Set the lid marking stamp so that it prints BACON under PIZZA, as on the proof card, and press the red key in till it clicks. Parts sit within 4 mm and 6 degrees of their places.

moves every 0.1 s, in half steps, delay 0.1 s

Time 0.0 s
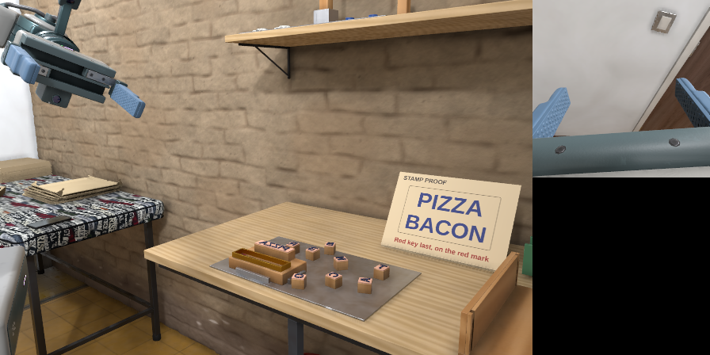C511 R453496371559530425433465434110e339443401

hold
B505500500
B517500500
B533500500
B546500500
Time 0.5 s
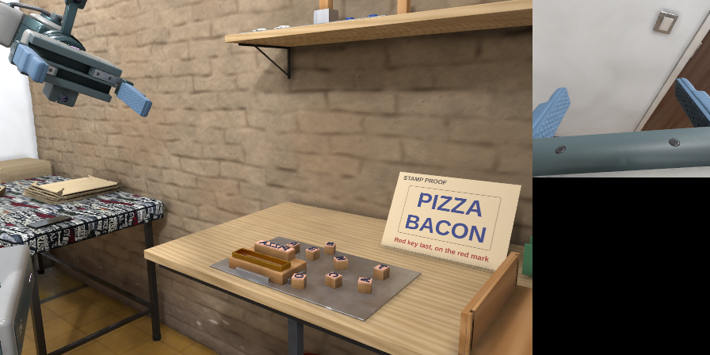C511 R456496373559529425433466434110e341443402

B553500500
B554500500
B549500500
B538500500
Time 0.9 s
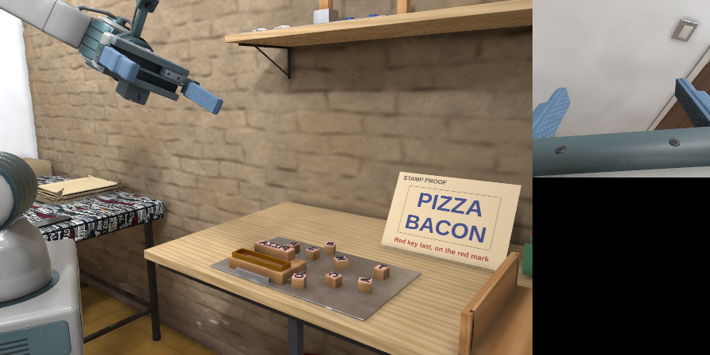C511 R480496383559530425433465434110e365443413

B523500500
hold
hold
hold
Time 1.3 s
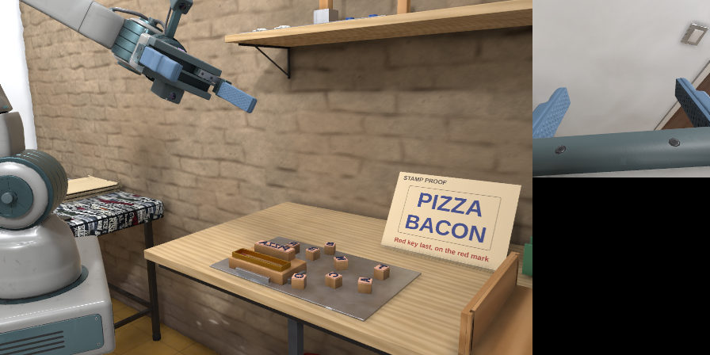C511 R485496385559530425433465434110e371443416

hold
hold
hold
hold
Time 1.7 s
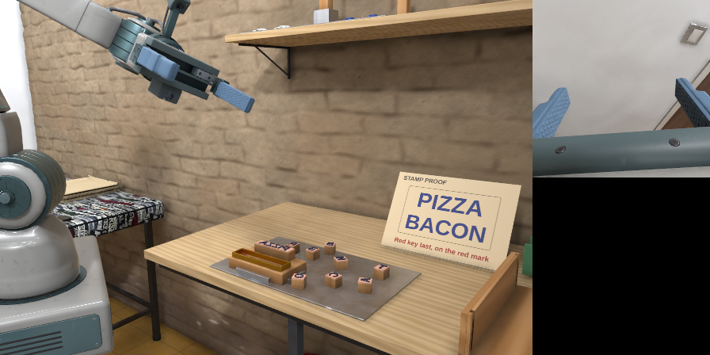C511 R485496385559530425433465434110e371443415

R502500501
R507498504
R516498510
R524498517501498502500
R533496523501496504500
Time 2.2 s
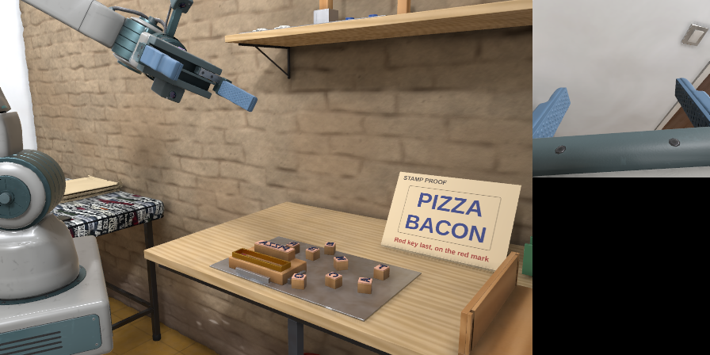C511 R486496386559530425433465434110e373442416

R541496532501496504500
R549498540501496504500
R557502549502496507500
R564506556504494507500
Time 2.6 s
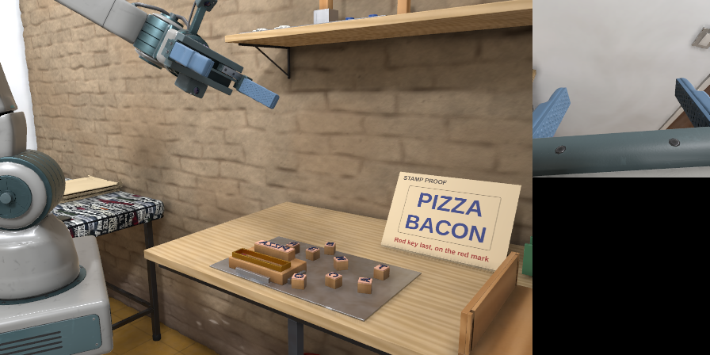C511 R496495394560533427437464432110e385439418

R569512566506494508500
R573520576506492510500
R577528583508492510500
R576536593510490511500
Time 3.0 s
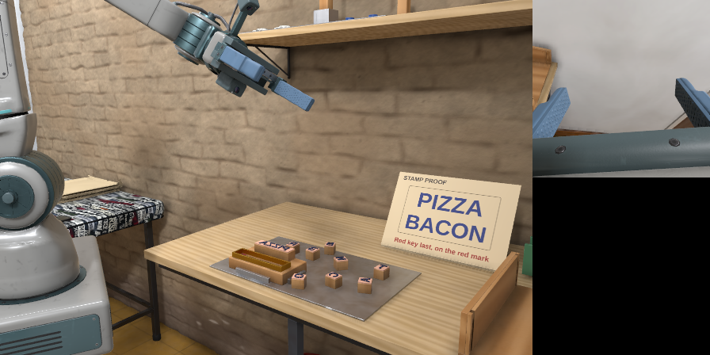C511 R509498407560539431442463428110e398438421

R574546601513490514500
R572556609514490516500e602516529
R569566614516490519500e606524529
R562574614518492519500e604532528
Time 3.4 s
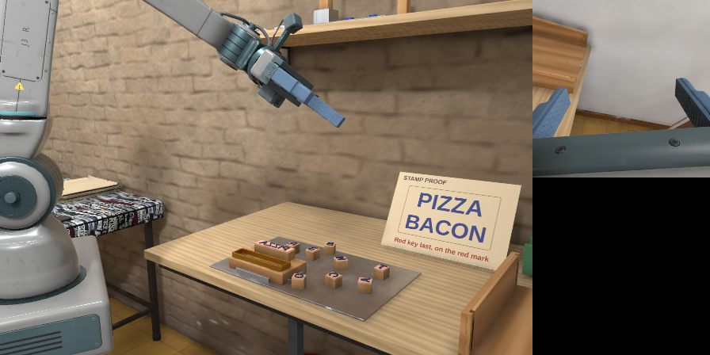C511 R525508429560552439451464421110e419440428

R554580622520490520500e601538533
R543586624521492522500e597546532
R535592623523492523500e595552532
R527594621522492525500e591558533
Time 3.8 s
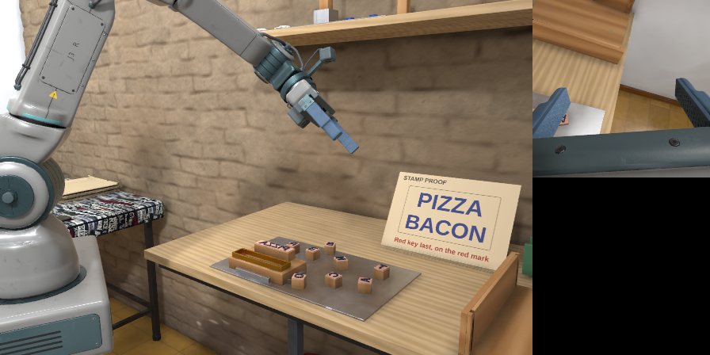C511 R537525455553569451461469414110e442448435

R518594617524494525500e585562531
R509594612524496525500e577566529
R502590606524498525500e571568529
R498586601524498525500e565570528
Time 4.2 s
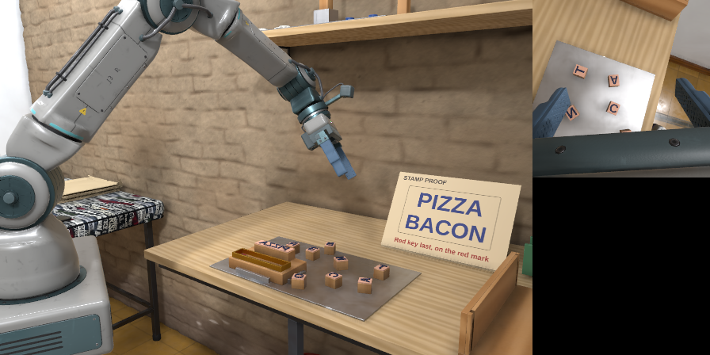C511 R541546480540585466469478408110e460462442

R492582591522498525500e558568524
R488576582522500525500
R488568575520500524500
R486562567519502522500
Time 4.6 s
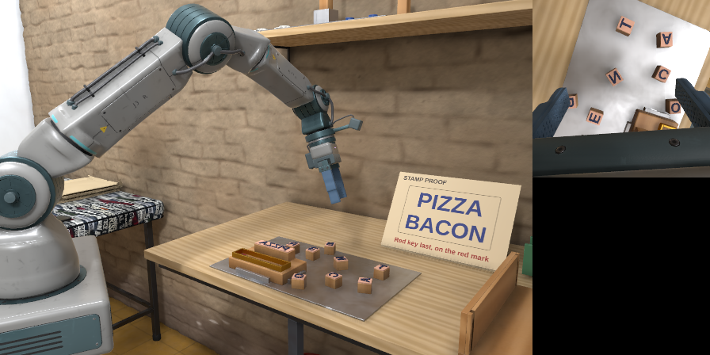C511 R540563500523596481473488405110e473477448

R487554557518502519500
R488546546514502516500
R488540538513502514500e523546506
R490532530511502511500
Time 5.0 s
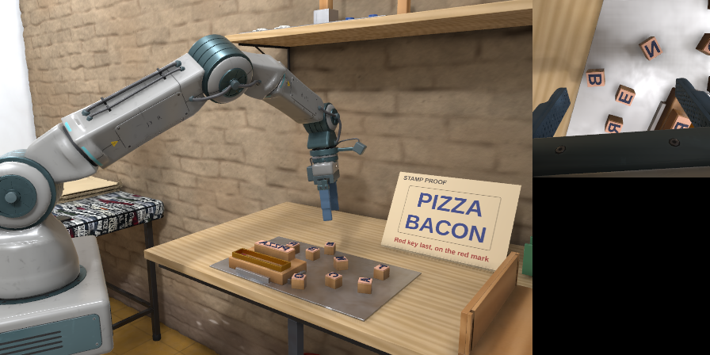C511 R537575513508599493472496404110e479489452

R494524521508502508500
R495516517505502505500
R495508511503500505500
R498502501501500502500
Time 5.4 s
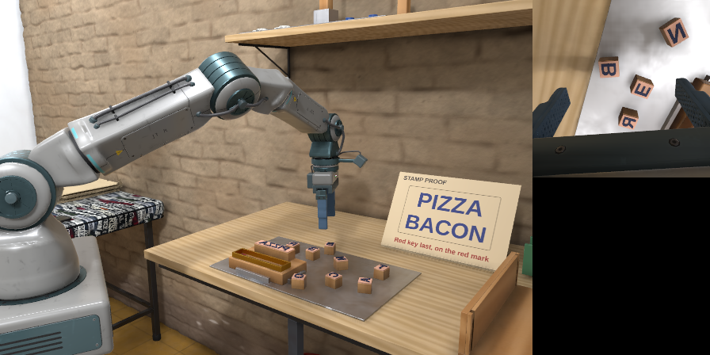C511 R535580519500600499471500404110e482496453

hold
hold
R502500501500500500460
R503504503500500500460
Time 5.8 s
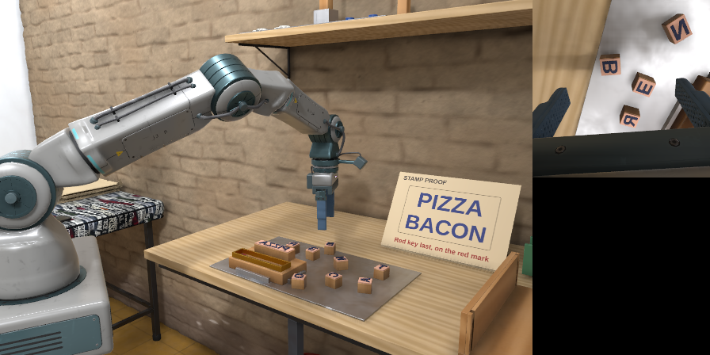C511 R535581518500600500471500404110e482496453

R505506505500502500460
R508510510500502500464
R509512513500502500500
R510520511
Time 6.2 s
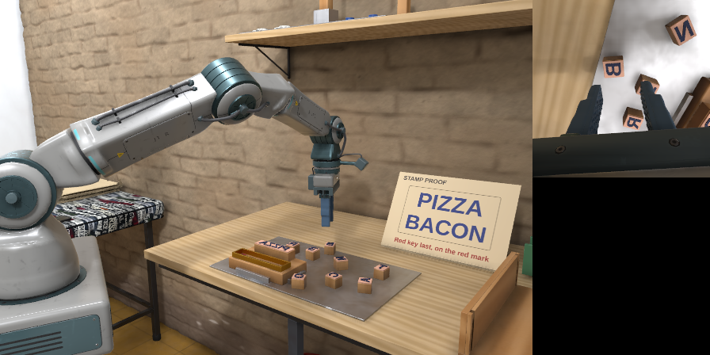C511 R536582520500600500470500405034e483498454

R506526508501502498500
R503534503
R500540500
R500544500
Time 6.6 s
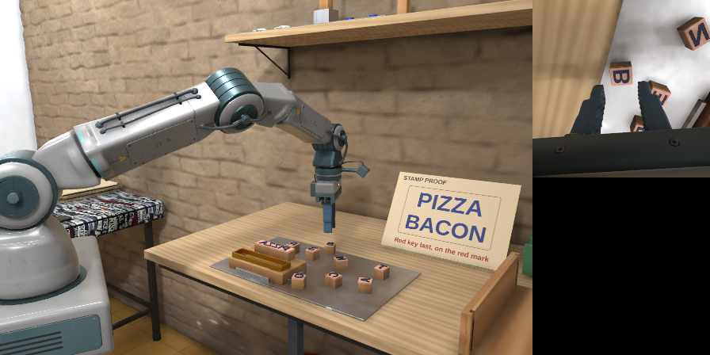C511 R538587521500600500469500405034e484503457

R500542500
R500534500
R500524500
hold
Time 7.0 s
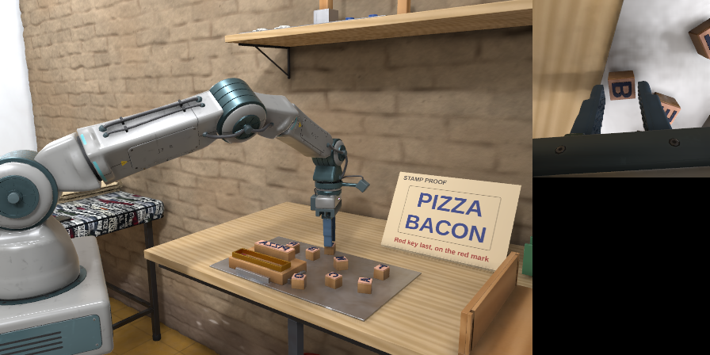C511 R538596521500600500469500405034e485507458

hold
hold
R500500500
R500500500500500500466
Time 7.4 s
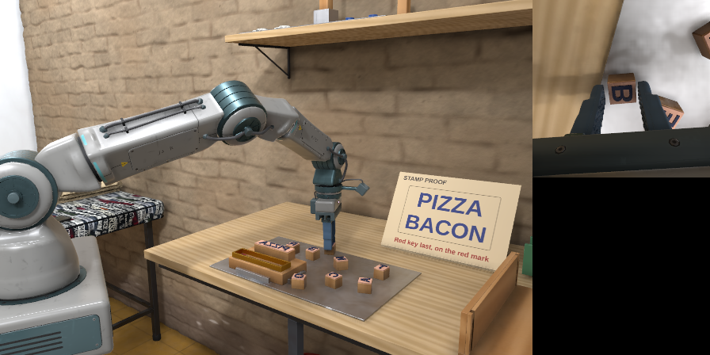C511 R538598521500600500469500405034e485508458

hold
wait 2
R500498500
R500488500
R500474500
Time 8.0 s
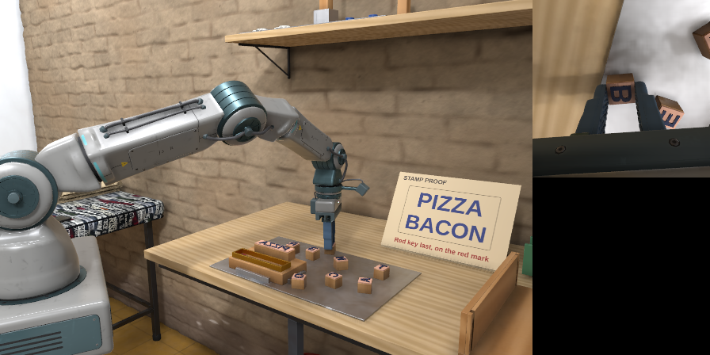C511 R538598521500600500469500405027e485508458

R498452499
R495438497499500496500
R486438484501504480500
R473448470504506464500
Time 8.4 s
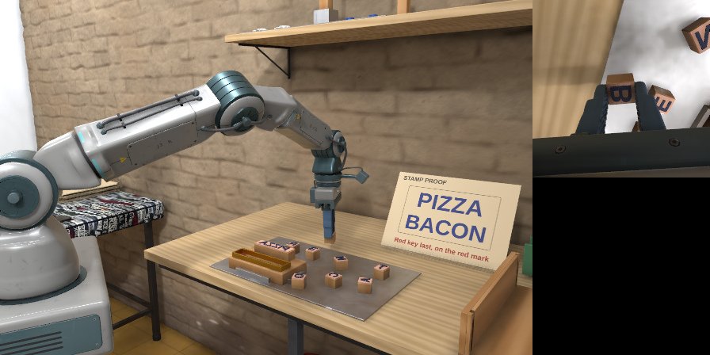C511 R537588521502600500469500405027e483501457

R460464456504510454500e437372471
R451478450505512450500
R443486443508512455500
R438488438512512464500
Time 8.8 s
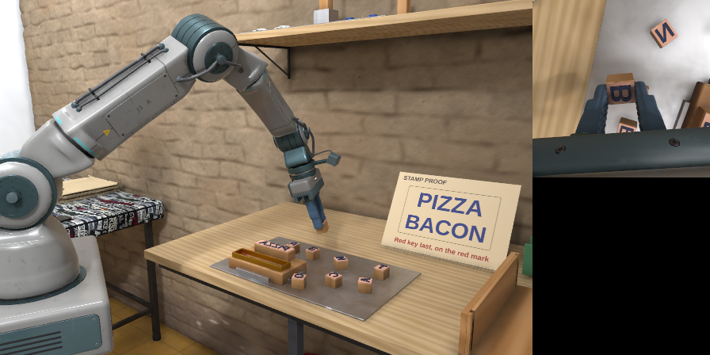C511 R530581513534594501464514408027e470475452

R436492431516514479500
R433498426518516496500
R436502423518516517500
R442508424519518538500
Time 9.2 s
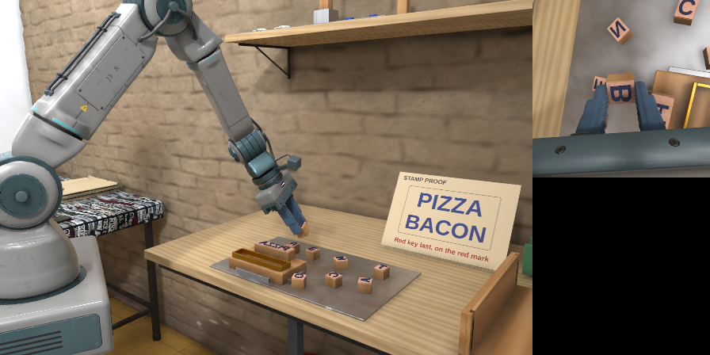C511 R516579499550586506459530414027e452459452

R454512434516516548500
R462516448516514550500
R473516468512510540500
R485512486508504525500
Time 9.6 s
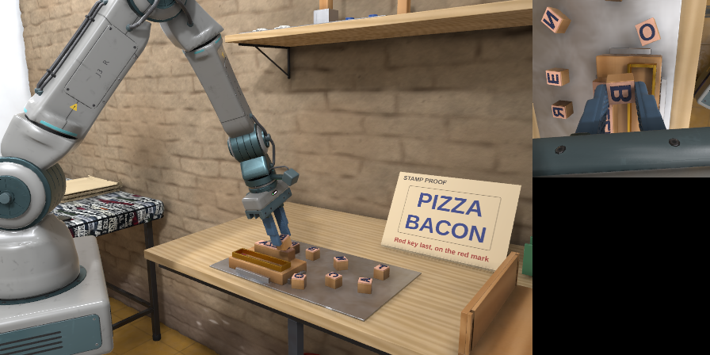C511 R506581485524596513441525423027e457457432

R494508498
hold
R500500500
hold
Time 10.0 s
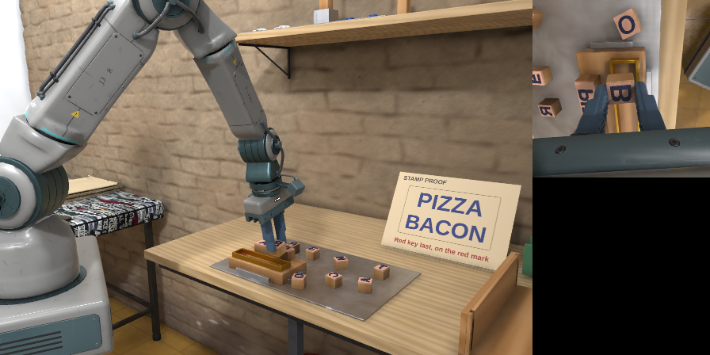C511 R504582483514598516437521425027e461460425

hold
R502506501500502500500
R501518502
R501524502
R500520500
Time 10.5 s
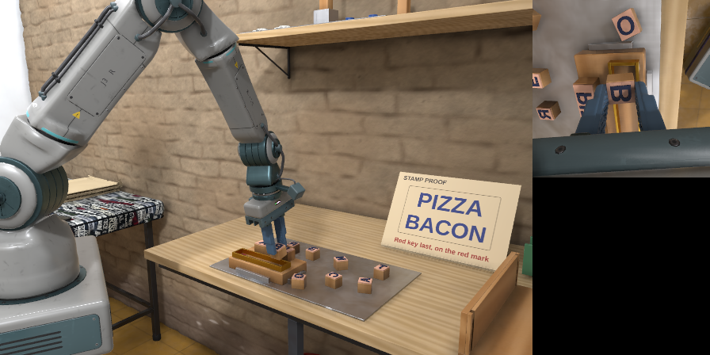C511 R504585483514598516437521426027e462460426

R501516498499500502500
R501514498498500501500
R503514497490500508500
R504514499482500514500
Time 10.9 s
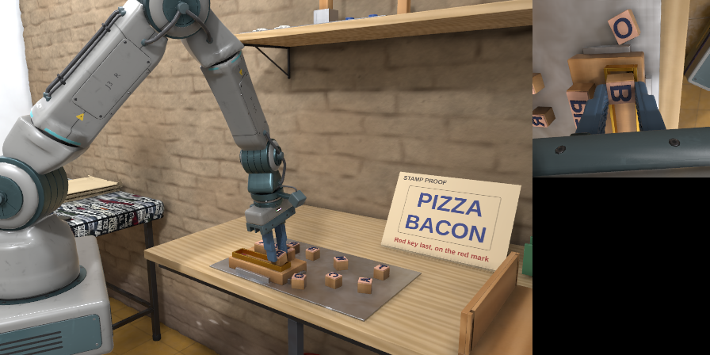C511 R504588483512598514436519425027e464463428

R506514500479502517500
R503512503482500514500
R501508502489500510500
hold
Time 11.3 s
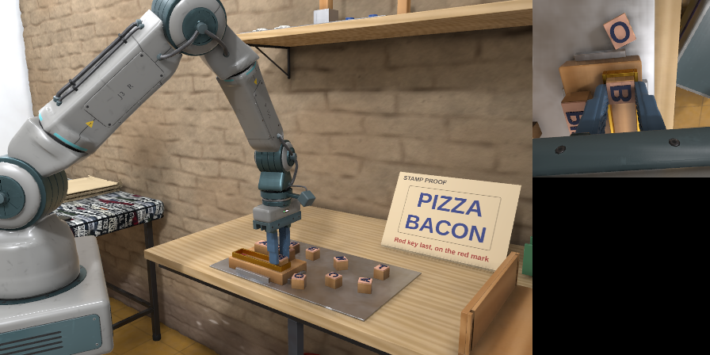C511 R505591483501600500435501424027e470468431

hold
R500504500500500500510
R500504500500500500507
hold
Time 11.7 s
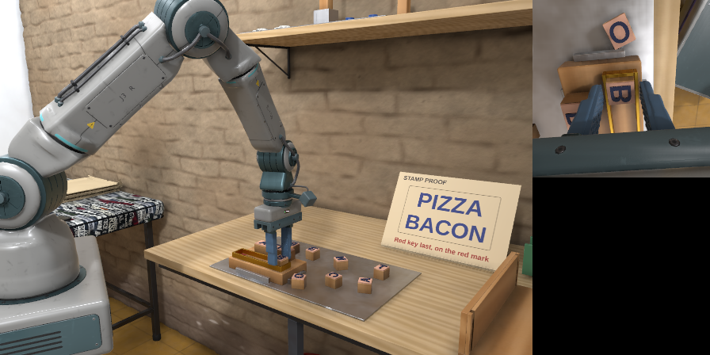C511 R505591483500600499435499424036e471470431

R500492500
R500482500
R504468499500504494500
R512456495498510483500
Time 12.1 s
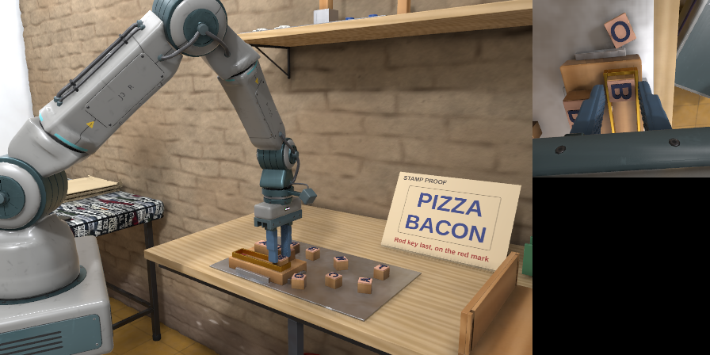C511 R505589483500600500435500424034e470469431

R525460490496518468500
R541470486495528451500
R552478483495538443500
R561480481499544444500
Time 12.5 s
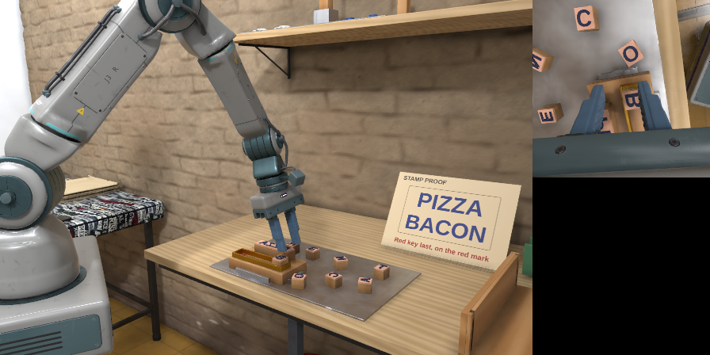C511 R512582480527596494425517436034e459460438

R573486474507552452500
R585492467516560465500
R590500464523562485500
R586508465528560510500
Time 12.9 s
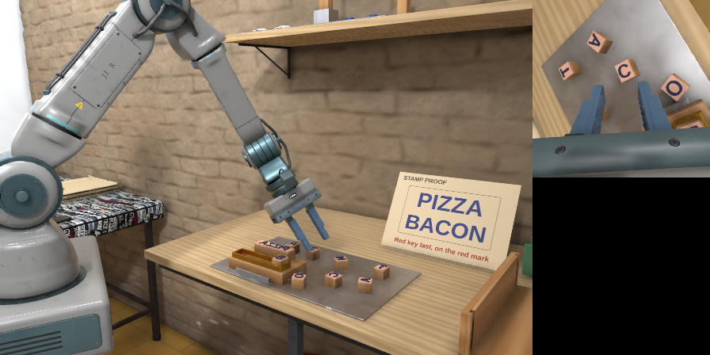C511 R528580474549586483414543471034e453460452

R577514467531556529500
R566518470532548542500
R553522479531540548500
R541524486527532545500
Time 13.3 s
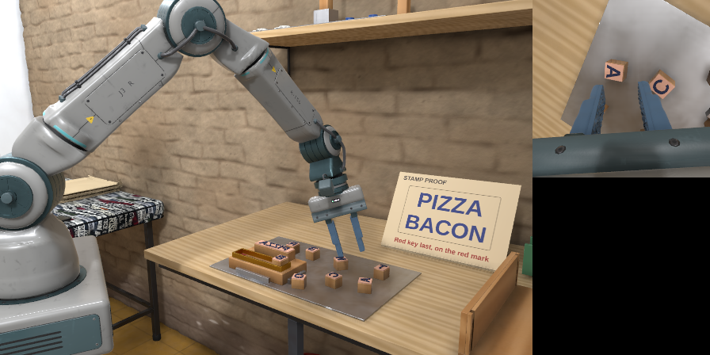C511 R544582468521597489404523516034e469470439

R527524493520520532500
R512518495510510517500
R502512499
hold
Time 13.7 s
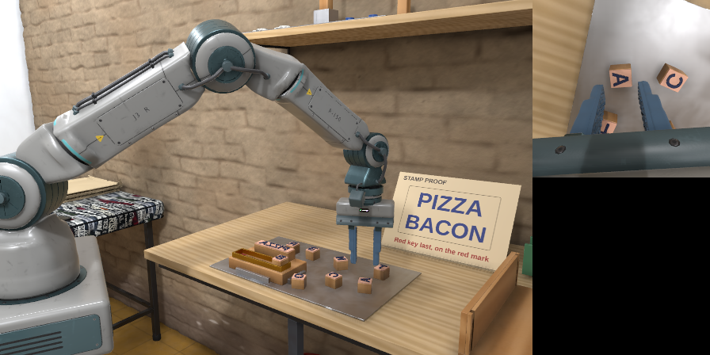C511 R549586466500600500405500530034e482483429

hold
hold
R502512501
R502526501
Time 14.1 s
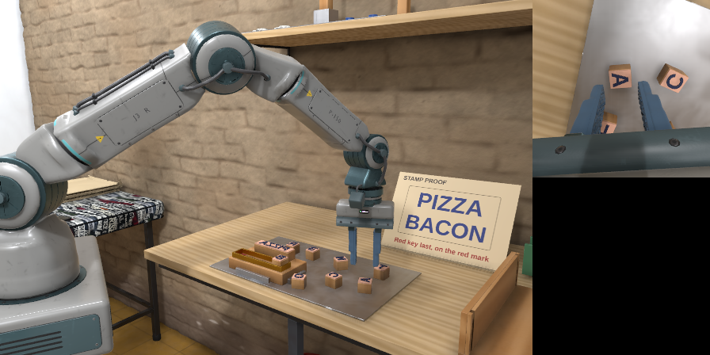C511 R549587466500600500405500530034e482484429

R502538501500502500500
R502542501
R500538500
R500528500
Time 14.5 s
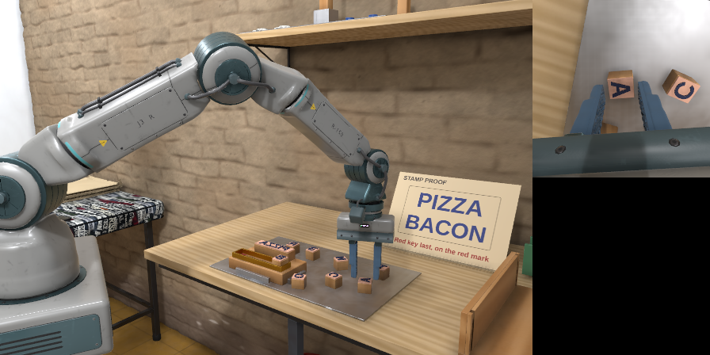C511 R549595467500600500405500531034e484488430

R498514499
hold
hold
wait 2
R500500500500500500466
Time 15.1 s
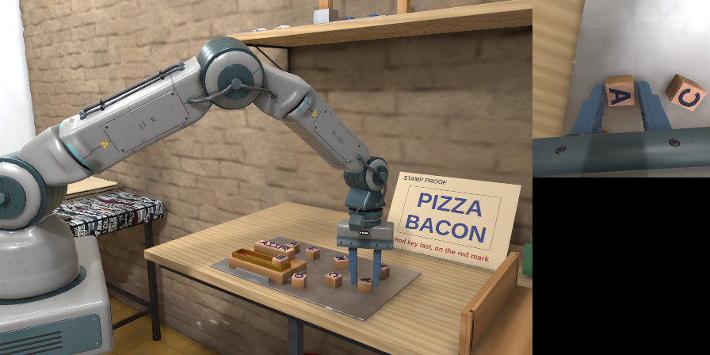C511 R549598467500600500405500531034e485490431

hold
hold
hold
R500492500
R502480501
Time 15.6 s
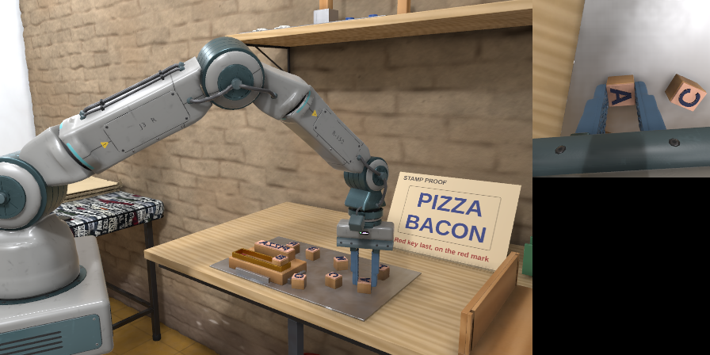C511 R549598466500600500405500531027e485490431

R499460502
R496440501502504499500e483466487
R484436504505516495500e471450484
R466448510511536490500
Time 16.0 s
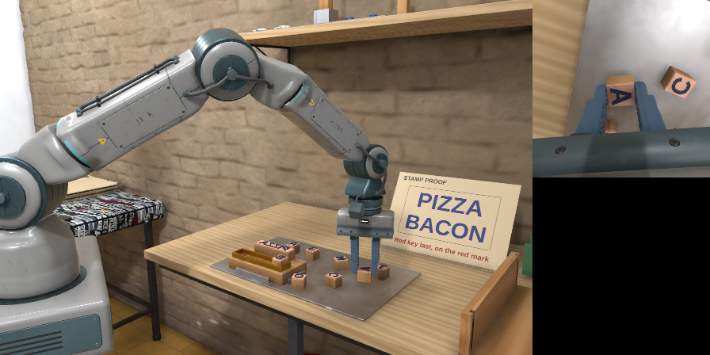C511 R549590467501600500405500532027e483485430

R449466519518554488500
R437482525522566487500
R431492525525574490500
R429494526526576495500
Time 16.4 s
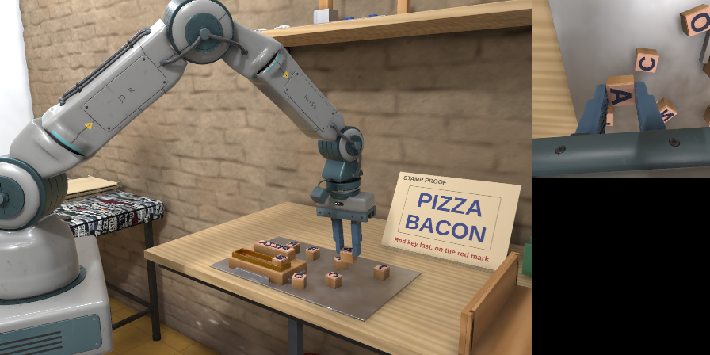C511 R539582470510599510423502564027e472471429

R429494526527576499500
R431496527526576505500
R431496527524576511500
R432496529521576514500
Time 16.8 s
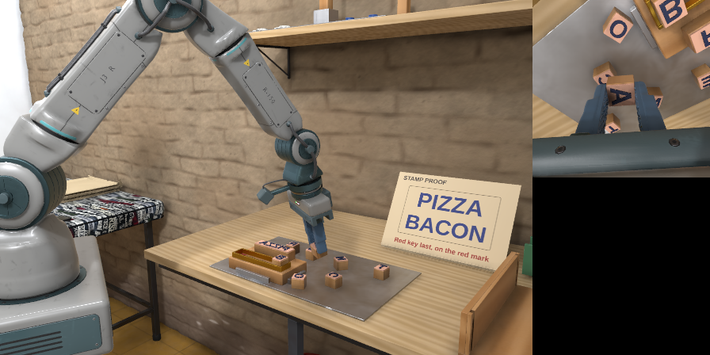C511 R524581476520596520471487595027e461460433

R432498529518576517500
R430498531513578520500
R434500528509574521500
R444504524503564521500
